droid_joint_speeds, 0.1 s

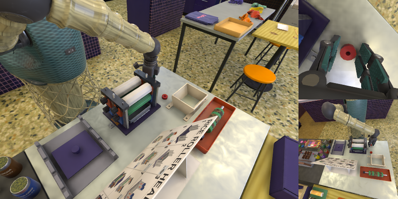R joints 119 7 56 108 -67 -55 74, 609 143 870, 0 1 -100, -18 98 1, 44. Torso joints 582. Base. Camera 914 -418 1432, -32 60 -73, 86 51 5

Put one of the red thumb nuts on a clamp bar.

[0.00, 0.00, -0.01, 0.00, 0.00, 0.01, 0.00, 0.97, -0.002, 0.000, 0.000, 0.00]
